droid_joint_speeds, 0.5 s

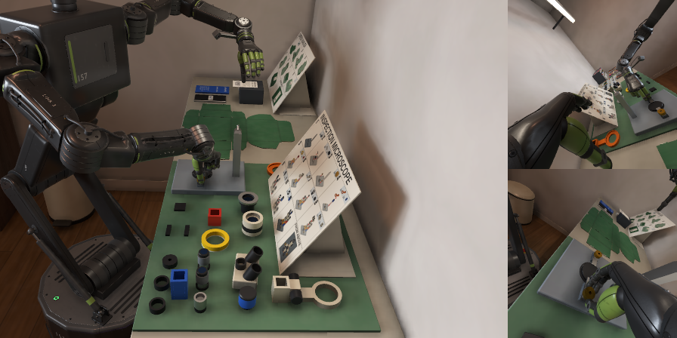R joints 67 12 -91 78 100 -56 -58, 398 89 56, 0 0 -100, -40 92 0, 16, tips 12 34 123, 23 66 125, 6 63 123, -10 40 61, -21 40 55. L joints 74 108 -87 101 163 -55 -90, 358 431 274, 32 -38 -87, -55 67 -50, 96, tips 15 12 123, 21 -106 124, 4 -106 125, -13 -107 122, -28 -104 102. Torso joints 438. Base. Camera 998 -788 778, -37 76 -54, 88 47 6

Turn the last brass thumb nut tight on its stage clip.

[-0.08, 0.20, -0.08, 0.60, -1.45, 0.31, 2.31, 0.99, 0.003, 0.005, -0.001, -0.001, -0.007, 0.000, 0.000, -0.005, 0.000, 0.000, 0.001, -0.005, -0.001, 0.002, -0.004, 0.00, -0.01, 0.00, -0.01, 0.00, 0.00, 0.00, 0.00, 0.000, 0.000, 0.000, 0.000, 0.000, 0.000, 0.000, 0.000, 0.000, 0.000, 0.000, 0.000, 0.000, 0.000, 0.000, 0.000, 0.000, 0.000, 0.000]
